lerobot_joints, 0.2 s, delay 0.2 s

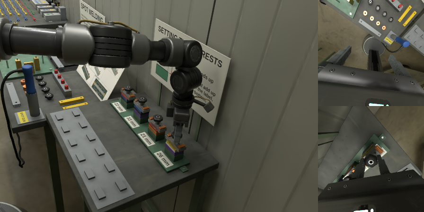R joints 93 53 -115 44 -75 17 137, 532 -647 106, 0 0 -100, -81 -58 0, 35. L joints 126 27 -88 136 -77 35 -157, 352 160 349, 0 0 -100, 0 -100 0, 110. Torso joints 791. Base. Camera -126 -1008 683, 70 48 -53, 61 -79 10
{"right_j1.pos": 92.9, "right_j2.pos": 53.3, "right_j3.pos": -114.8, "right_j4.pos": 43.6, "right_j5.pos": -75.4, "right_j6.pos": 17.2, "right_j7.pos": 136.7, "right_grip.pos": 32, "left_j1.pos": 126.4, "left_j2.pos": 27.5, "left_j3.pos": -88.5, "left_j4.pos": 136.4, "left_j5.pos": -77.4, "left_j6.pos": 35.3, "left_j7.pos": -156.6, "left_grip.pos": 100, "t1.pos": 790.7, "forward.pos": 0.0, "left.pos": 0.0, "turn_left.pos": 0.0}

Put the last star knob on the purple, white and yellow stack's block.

{"right_j1.pos": 94.6, "right_j2.pos": 53.4, "right_j3.pos": -119.2, "right_j4.pos": 45.7, "right_j5.pos": -73.0, "right_j6.pos": 19.6, "right_j7.pos": 112.2, "right_grip.pos": 44, "left_j1.pos": 126.5, "left_j2.pos": 27.5, "left_j3.pos": -88.4, "left_j4.pos": 136.5, "left_j5.pos": -77.4, "left_j6.pos": 35.3, "left_j7.pos": -156.5, "left_grip.pos": 100, "t1.pos": 790.6, "forward.pos": 0.0, "left.pos": 0.0, "turn_left.pos": 0.0}
